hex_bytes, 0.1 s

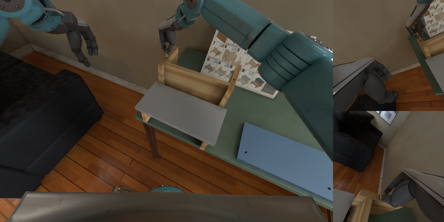R 2 320 515, -4 100 -2, -65 -1 76, 0, tips 16 38 124, 17 55 125, 7 45 63. L -233 249 367, 0 100 1, -2 1 -100, 40, tips 14 -19 124, 21 -74 126, 4 -74 125. Base. Camera 1371, 0 83 56, 100 0 0

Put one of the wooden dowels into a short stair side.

8007FE805800800800FFF80080080080080080080080080080080080080080080094F800800800800800800800800800800800800
